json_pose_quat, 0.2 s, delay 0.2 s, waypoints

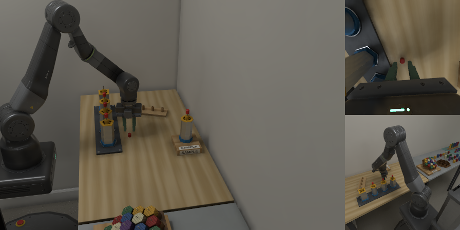R 501 114 845, 0 -1 -100, 98 -19 0, 29. Base. Camera 391 -1177 1672, 20 84 -50, 98 -21 4
{"arm": {"position": [0.501, 0.114, 0.845], "rotation": [0.001, 0.772, 0.636, -0.003], "gripper": 0.029}, "base": [0.000, 0.000, 0.000]}

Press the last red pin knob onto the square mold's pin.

{"arm": {"position": [0.500, 0.116, 0.836], "rotation": [0.002, 0.772, 0.635, -0.002]}}
